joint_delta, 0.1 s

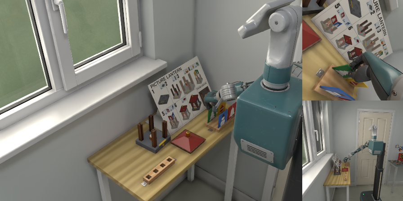R joints 14 66 -44 92 11 -40 50, 500 -449 94, 7 -35 -93, 100 -2 8, 0, tips 15 40 124, 25 53 125, 7 54 125, -10 40 61, -21 40 55. Torso joints 825. Base. Camera -240 871 1192, 54 -62 -57, -77 -64 -5

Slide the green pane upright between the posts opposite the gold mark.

R503512502515512492496500t502516493i497490496m499492496r500500497l500500498
